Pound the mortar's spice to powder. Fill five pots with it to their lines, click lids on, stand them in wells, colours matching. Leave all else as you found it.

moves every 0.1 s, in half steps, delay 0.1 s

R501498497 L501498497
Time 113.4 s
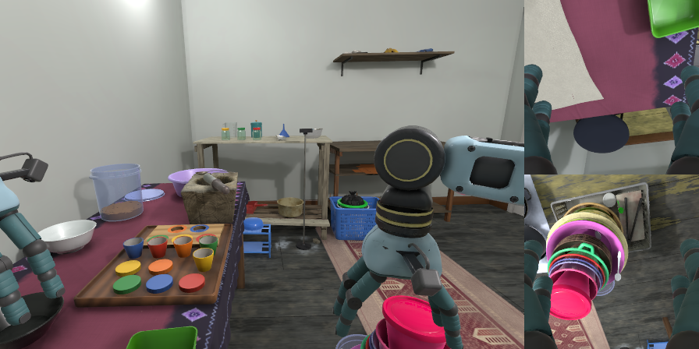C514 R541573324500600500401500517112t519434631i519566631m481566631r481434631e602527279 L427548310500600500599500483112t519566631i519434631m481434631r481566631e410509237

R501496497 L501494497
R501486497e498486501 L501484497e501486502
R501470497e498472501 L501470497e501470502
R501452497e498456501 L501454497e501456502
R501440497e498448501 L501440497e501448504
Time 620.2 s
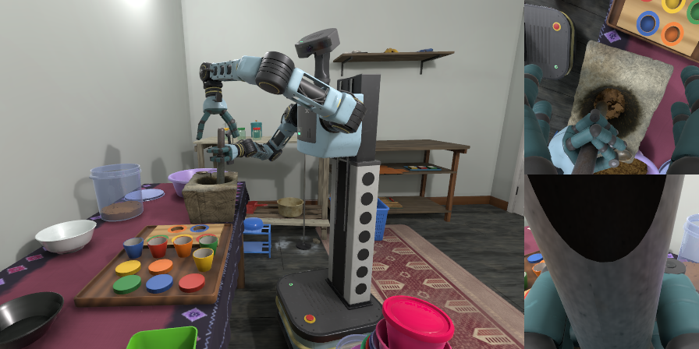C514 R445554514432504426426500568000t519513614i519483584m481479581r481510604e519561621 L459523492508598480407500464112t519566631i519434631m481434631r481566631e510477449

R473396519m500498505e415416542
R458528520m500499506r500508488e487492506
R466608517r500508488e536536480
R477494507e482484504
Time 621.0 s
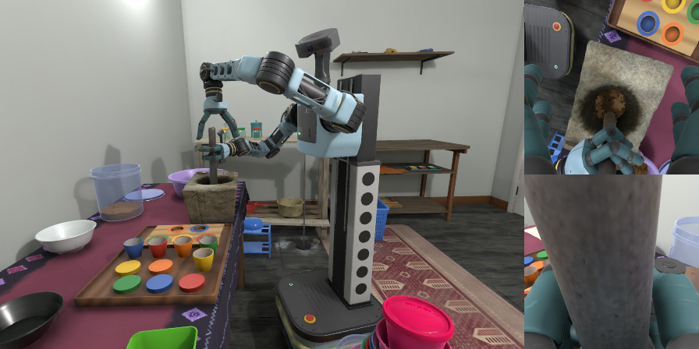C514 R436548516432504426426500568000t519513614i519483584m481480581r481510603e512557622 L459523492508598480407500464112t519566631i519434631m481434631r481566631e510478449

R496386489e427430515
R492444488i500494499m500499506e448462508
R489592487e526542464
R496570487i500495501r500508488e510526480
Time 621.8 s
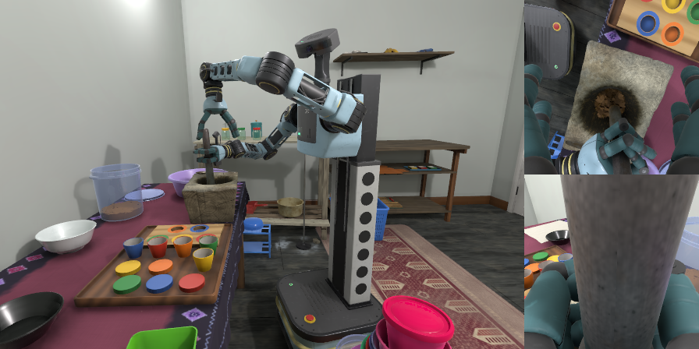C514 R432546513432504427426500568000t519513614i519483584m481480580r481511603e507555619 L459523492508598480407500464112t519566631i519434631m481434631r481566631e510477449

R505418484m500497504e454462500
R504420480e447460505
R502568474m500497503e522538464
R514584470e525542467
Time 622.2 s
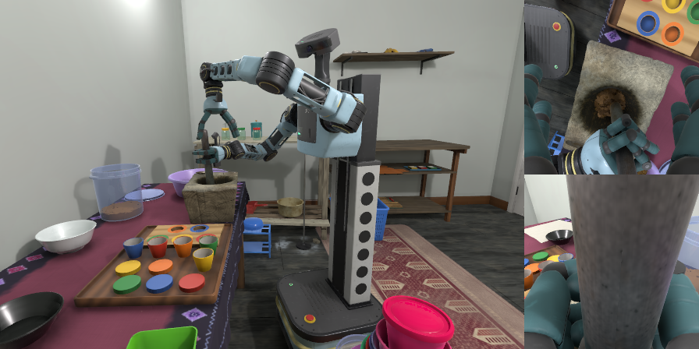C514 R431545510432504427426500568000t519513614i519483584m481480580r481511603e506557616 L459523492508598480407500464112t519566631i519434631m481434631r481566631e510478449

R524426469i500494500e455470491
R532420469i500494499r500508488e456468500
R533566466m500496503e539542464
R538582473e541542476
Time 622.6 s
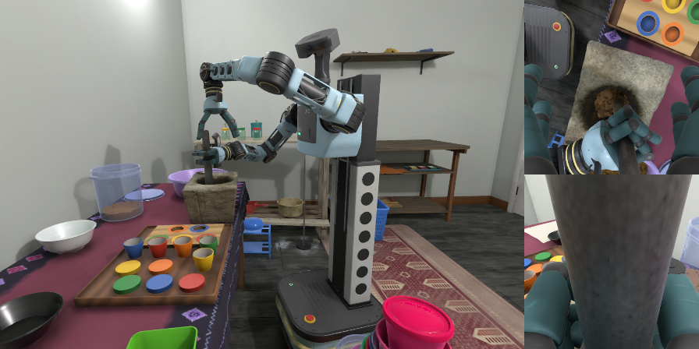C514 R434546505432505427426500568000t519513614i519483584m481480580r481511603e505559612 L459523492508598480407500464112t519566631i519434631m481434631r481566631e510477449

R537422484i500495501m500496502e463470502
R534420493i500494499e461466517
R528566495e547532489
R527584498i500494500e544532499
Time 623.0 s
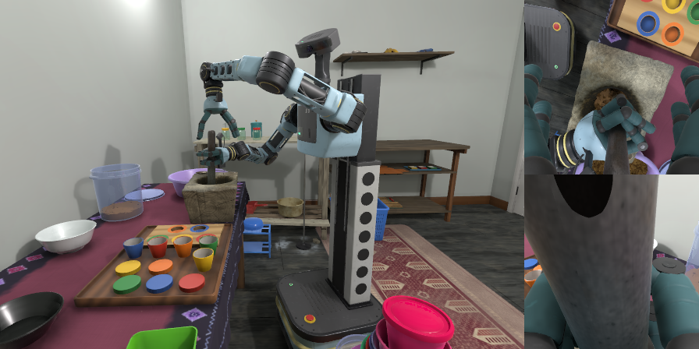C514 R439546502432505427427500568000t519513614i519483584m481480580r481511603e507561611 L459523492508598480407500464112t519566631i519434631m481434631r481566631e510477449

R521422500i500495501e456460514
R515418501i500494499e450458520
R506564500i500495501e535524491
R509580501e535526497
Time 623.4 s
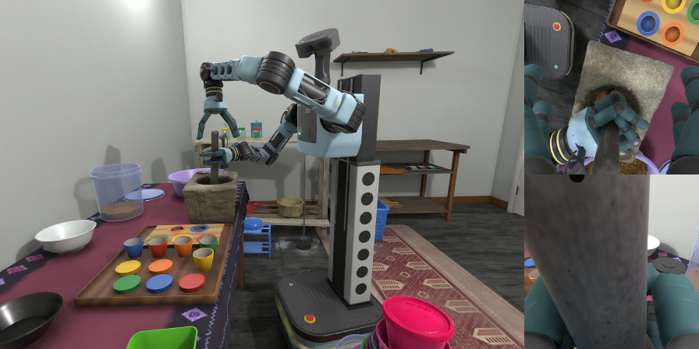C514 R441546502432504427426500568000t519513614i519483584m481480580r481510603e508561612 L459523492508598481407500464112t519566631i519434631m481434631r481566631e510478449

R511422503e452458513
R513418502i500494499e450458520
R511566501i500495501e537524492
R518582509e544524507
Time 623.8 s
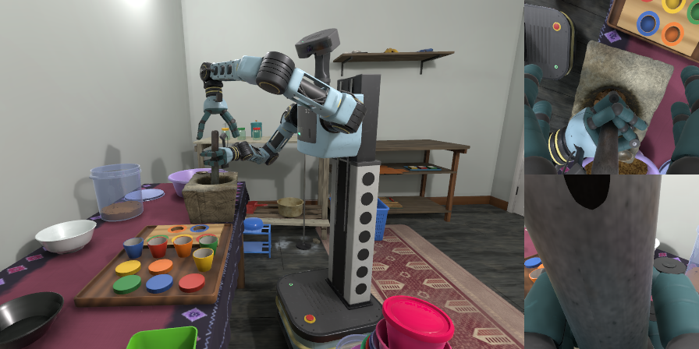C514 R442546502432504426426500568000t519513614i519483584m481480580r481510603e508560612 L459523492508598480407500464112t519566631i519434631m481434631r481566631e510478449

R523418520e464454531
R528318522i500494500e408408542
R523340514i500495501e417420529
Ri500496501m500496503e457454516
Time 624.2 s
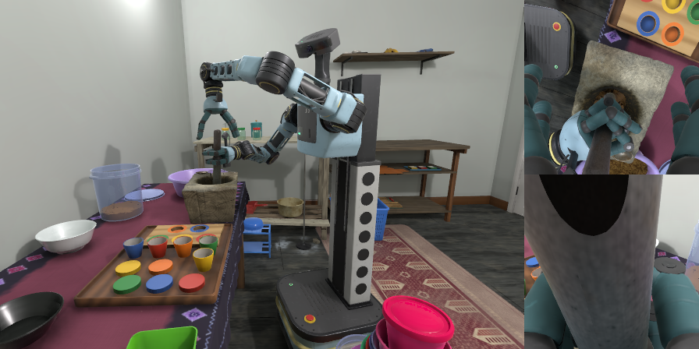C514 R444538505432504427427500568000t519513614i519483584m481480580r481510603e503554616 L459523492508598480407500464112t519566631i519434631m481434631r481566631e510477449

R511470501e479480507
Re489488504
Rm500497503e490490503
R504492499505500496500e488490502
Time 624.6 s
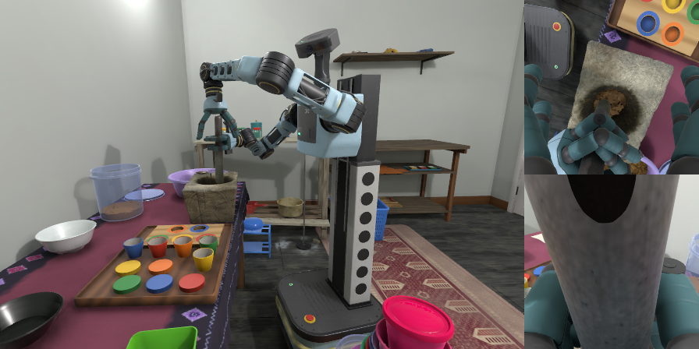C514 R445533505432504426426500568000t519513614i519483584m481480580r481510603e501553617 L459523492508598480407500464112t519566631i519434631m481434631r481566631e510477449

Re490490503
R504530507e512504511
R507638527503500497500e582546520
R513728546e648580515
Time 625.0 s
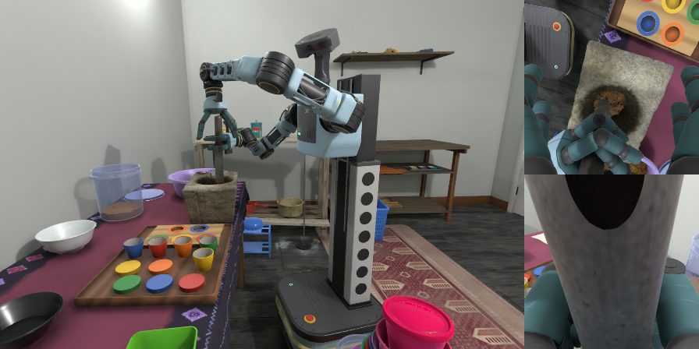C514 R445536506432504426426500568000t519513614i519483584m481480580r481510603e505555618 L460523492508598481407500464112t519566631i519434631m481434631r481566631e510477449

R515612546m500497504e572522536
R517410532e453430549
R508432518e450444539
R503582510r500508488e538522494
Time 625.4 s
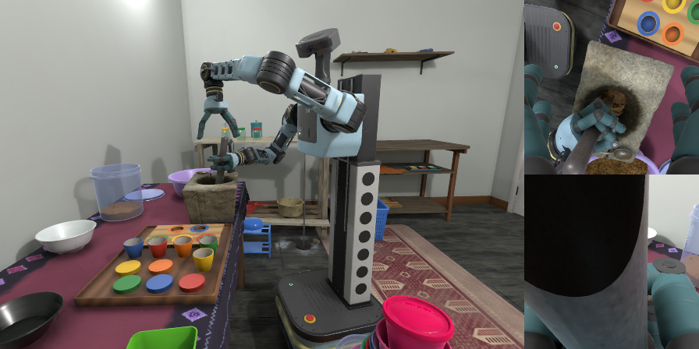C514 R446546512432503426426500568000t519513614i519483584m481480580r481510603e511555623 L460523492507598480407500464112t519566631i519434631m481434631r481566631e510477449

R504594507e539526498
R503426510e452448522
R502412514m500497504e436432535
R496552514r500508488e520508502
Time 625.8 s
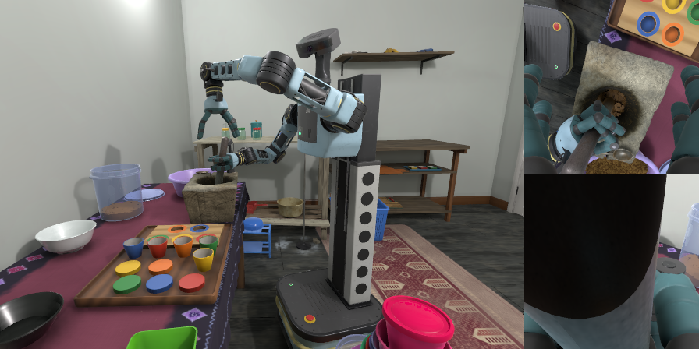C514 R445548513432503426426500568000t519513614i519483584m481479581r481510604e511554624 L460523491507598481407500464112t519566631i519434631m481434631r481566631e510478449

R503612510m500498505r500508488e548534491
R504472505e475470514
R508388506m500498505e425422535
R502496506e485482513
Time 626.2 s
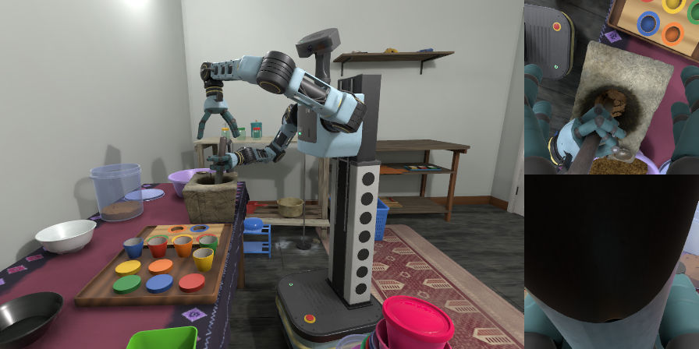C514 R445551514432504426426501568000t519513614i519483584m481479581r481510604e512554625 L460522491507598481407500464112t519566631i519434631m481434631r481566631e510478449

R506622504e557548480
R503542503m500499506e511508501
R504384505e429422529
R495438510m500499506e454448525
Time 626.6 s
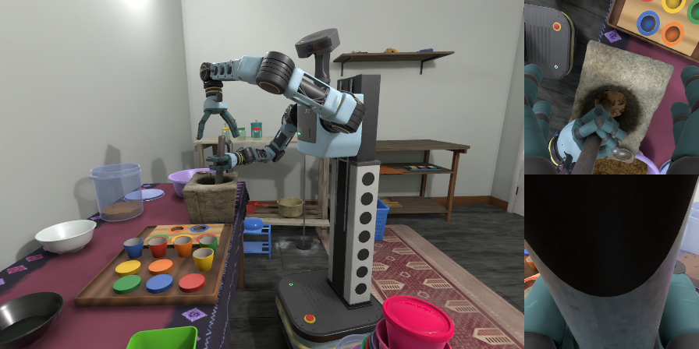C514 R445554515433504426426500568000t519513614i519483584m481479581r481510604e513555625 L460522492507598480407500464112t519566631i519434631m481434631r481566631e510478449

R494592508504500499500e543536484
R496606508m500499506e540540487
R490450503e456454514
R482382508507500496500m500499506e414408534
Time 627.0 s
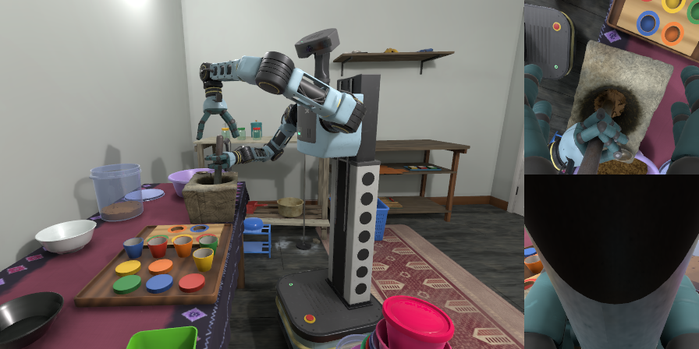C514 R443555516433503426426500567000t519513614i519483584m481480581r481510604e514556624 L460522492507598480407500464112t519566631i519434631m481434631r481566631e510478449

R467502509505500496500m500499506e476482504
R474622504i500494500m500499506e538550469
R482542497r500508488e496508489
R491380497m500498505e423412523
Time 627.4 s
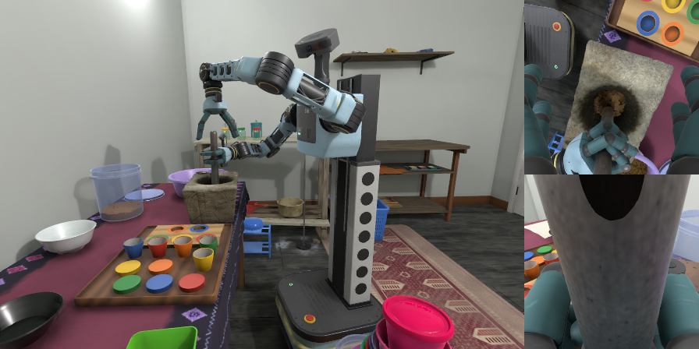C514 R437555516432504426426501568000t519513614i519483584m481480581r481510603e512556623 L460523492508598480407500464112t519566631i519434631m481434631r481566631e510477449

R488422495i500494499e438438518
R487582494e524540471
R493618492i500495501e538560467
R495472491m500497504e473482496
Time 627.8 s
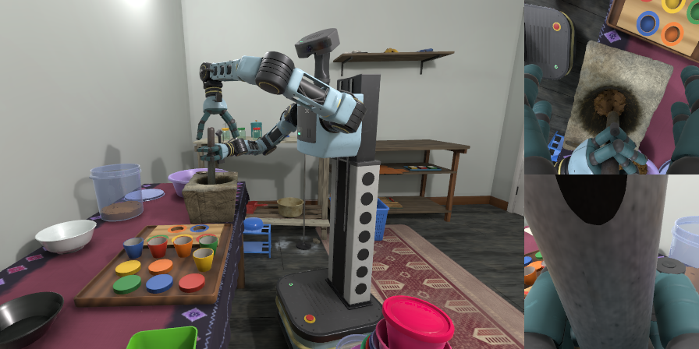C514 R434553515433504426426501568000t519513614i519483584m481480581r481510603e510556622 L460523492507598480407500464112t519566631i519434631m481434631r481566631e510477449

R499370490506500498500i500494499e426420519
R493482485e480492492
R497618484e543564457
R500548479i500494500e503524476
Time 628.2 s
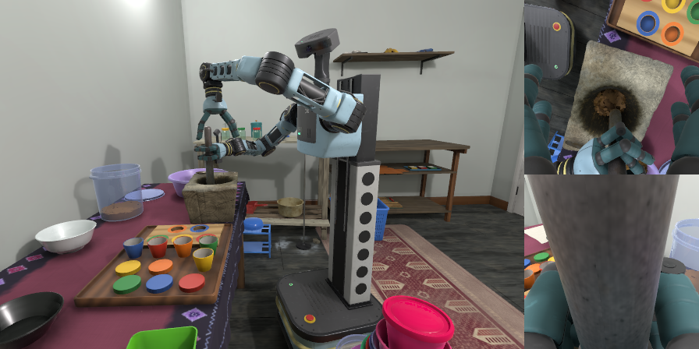C514 R432548513432505426426500568000t519513614i519483584m481480580r481510603e507555620 L459523492508598480407500464112t519566631i519434631m481434631r481566631e510477449

R505386475i500495501e430434504
R503442472i500494499e448464496
R505592469e528550455
R508564474e510530474
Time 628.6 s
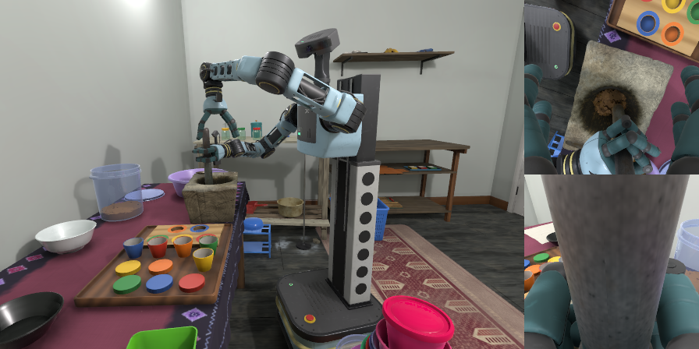C514 R432546509432505426426500568000t519513614i519483584m481480580r481510603e504555617 L459523492508598480407500464112t519566631i519434631m481434631r481566631e510478449

R509408482i500494500e445442505
R507442489i500494499m500498505r500508488e459460509
R510586491e538544475
R525560488e522528491
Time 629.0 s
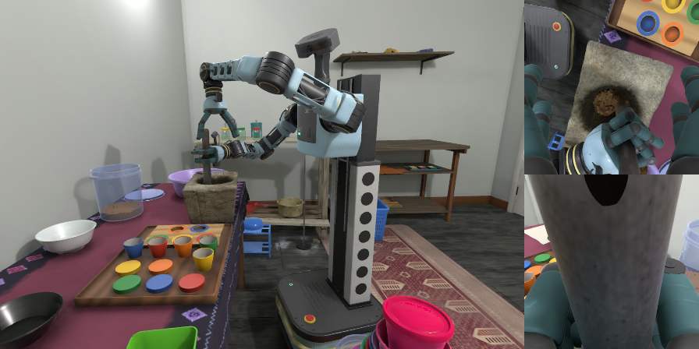C514 R432547506432505426426500568000t519513614i519483584m481480580r481510603e503555615 L459523492508598480407500464112t519566631i519434631m481434631r481566631e510477449

R543404484e462462506
R553436481m500498504r500508488e485486505
R558588477m500497504e573562472
R556574490503500497500i500494500e554546493
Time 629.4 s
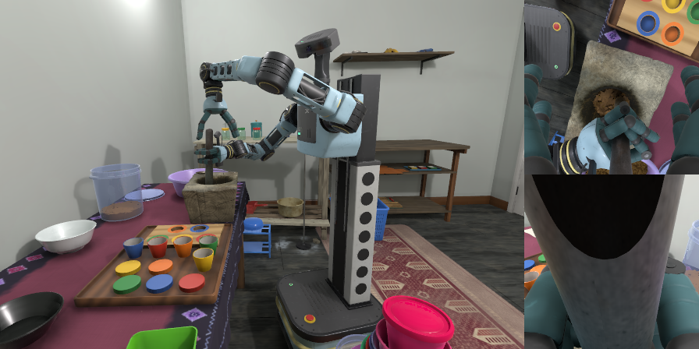C514 R437546504432505426426500568000t519513614i519483584m481480580r481511603e505558614 L459523492508598480407500464112t519566631i519434631m481434631r481566631e510477449

R548406506i500495501e468462523
R540420519i500496501e469456540
R532568521m500497503e555522516
R528596529e564526523
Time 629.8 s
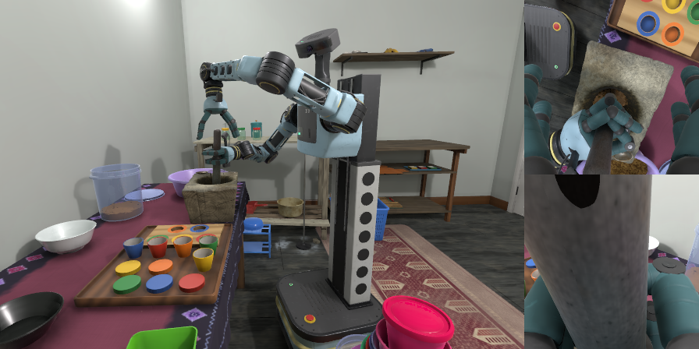C514 R444545505432504427427500568000t519513614i519483584m481480580r481510603e508558616 L459523492508598481407500464112t519566631i519434631m481434631r481566631e510477449

R516428537e474448544
R511322534e410394554
R509334520504498499500e414406540
R513416508m500496503e452444520
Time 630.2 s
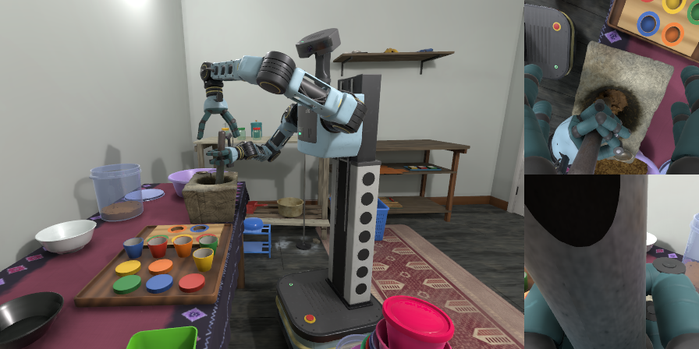C514 R446539510432504427427501568000t519513614i519483584m481480580r481510603e504551622 L459523492508598480407500464112t519566631i519434631m481434631r481566631e510478449

R511464503e480474509
Re487484504
Re490488503
Re490490501
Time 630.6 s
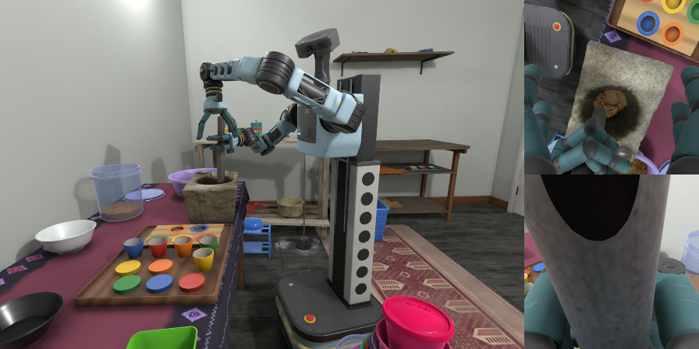C514 R447533511433504426426500567000t519513614i519483584m481480580r481510603e503549623 L460523492507598480407500464112t519566631i519434631m481434631r481566631e510477449

Re490490501
R503524501e504502505
R496632514503502497500m500497503e566550504
R492728528e627594489
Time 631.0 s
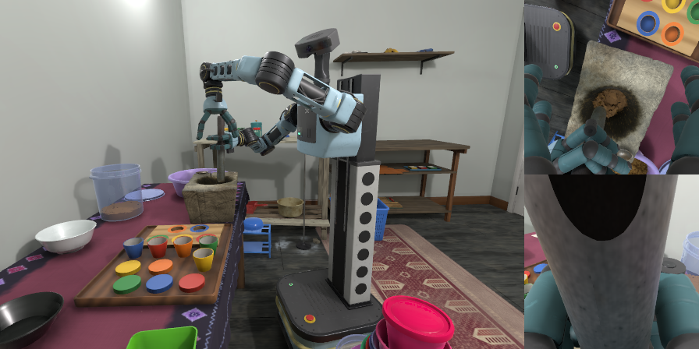C514 R446535511433504426426500567000t519513614i519483584m481480580r481510603e506551623 L460523492508598480407500464112t519566631i519434631m481434631r481566631e510477449

R495622531e561532514
R500422525m500497504e450426541
R498418520e439426540
R492564515505500496500r500508488e523512499
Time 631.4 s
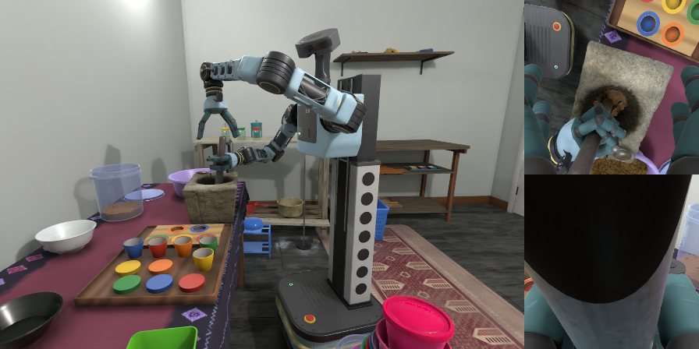C514 R444547515432502427427500568000t519513614i519483584m481480580r481510603e510552626 L460523492507598481407500464112t519566631i519434631m481434631r481566631e510477449

R489632510e556554478
R477504501
R470368499507500496500m500498504e425444507
R453450492i500494499e461492483
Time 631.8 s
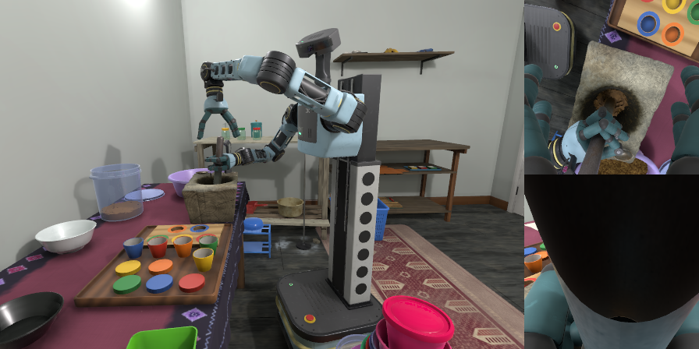C514 R441553516432504427427500568000t519513614i519483584m481479581r481510604e511555624 L460522492507598481407500464112t519566631i519434631m481434631r481566631e510478449

R454604488e530558444
R470572486e507530468
R487410492i500494500e435444508
R496434495i500494499m500498505e451456516
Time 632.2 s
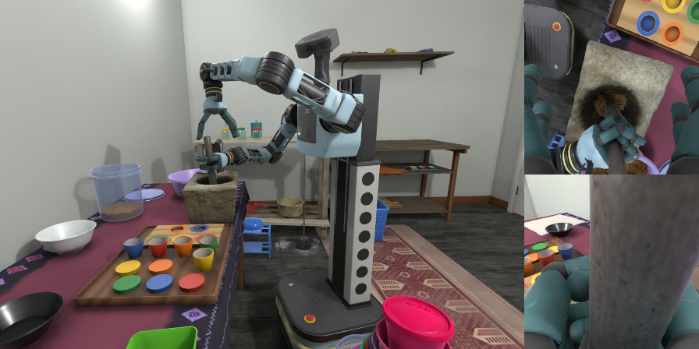C514 R433555514432505426426500568000t519513614i519483584m481479580r481510603e510558619 L460522492507598480407500464112t519566631i519434631m481434631r481566631e510477449

R498582494e527534474
R504576494e521526487
R504416494e449448517
R505434496m500499506e456456519
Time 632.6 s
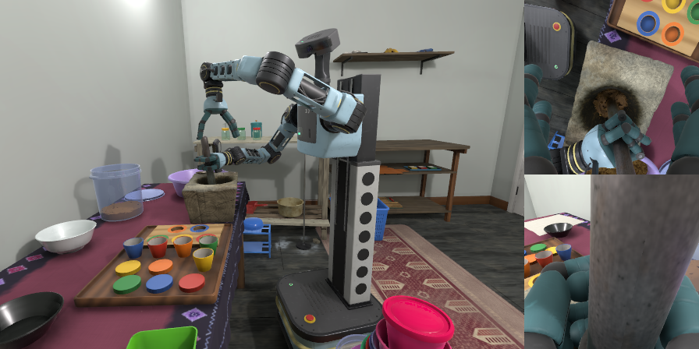C514 R432555513432505426426500568000t519513614i519483584m481480580r481510603e509558618 L460522492507598480407500464112t519566631i519434631m481434631r481566631e510478449

R503578495e531532478
R513572481e522532478
R520414464r500508488e444464491
R526434450m500498505e453478484
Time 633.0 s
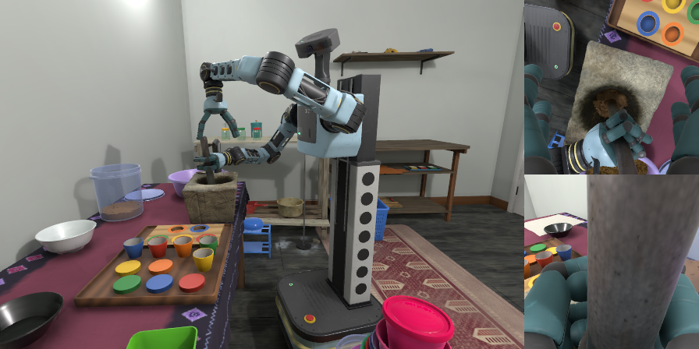C514 R432555511432505426426500568000t519513614i519483584m481480580r481510603e508558616 L460522492507598480407500464112t519566631i519434631m481434631r481566631e510477449

R526578445e532550443
R540572460e533544466
R553412483i500495501e466472505
R560426504i500494499m500498504r500508488e482472529
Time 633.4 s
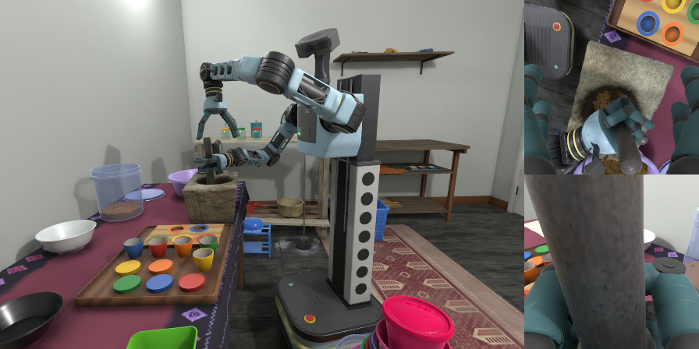C514 R437555504432506427427500568000t519513614i519483584m481480580r481511603e509561611 L460522492507598481407500464112t519566631i519434631m481434631r481566631e510477449

R560576510m500497504e576534507
R552586513i500494500e567534512
R535418510i500495501e464464524
R521422508i500496501e456462527
